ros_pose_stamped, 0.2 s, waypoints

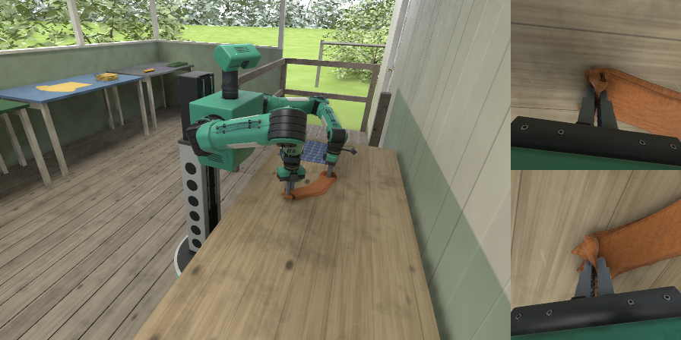R 374 -52 827, 1 2 -100, 79 61 2, 5. L 500 214 816, -2 -3 -100, 0 -100 3, 5. Base. Camera 645 -1092 1493, -34 81 -47, 91 40 3
right_pose: {position: {x: 0.3735, y: -0.0518, z: 0.8271}, orientation: {x: 0.440, y: 0.898, z: 0.011, w: 0.001}}
right_gripper: {position: 0.0049}
left_pose: {position: {x: 0.5004, y: 0.2141, z: 0.8161}, orientation: {x: 1.000, y: -0.002, z: -0.010, w: 0.015}}
left_gripper: {position: 0.0054}
base: {forward: 0.0000, left: 0.0000, turn_left: 0.000}

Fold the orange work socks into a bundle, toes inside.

right_pose: {position: {x: 0.3890, y: -0.0284, z: 0.8541}, orientation: {x: 0.401, y: 0.916, z: 0.024, w: 0.007}}
right_gripper: {position: 0.0001}
left_pose: {position: {x: 0.5007, y: 0.2160, z: 0.8165}, orientation: {x: 0.998, y: -0.029, z: -0.024, w: 0.055}}
left_gripper: {position: 0.0004}
base: {forward: -0.0001, left: 0.0000, turn_left: 0.000}
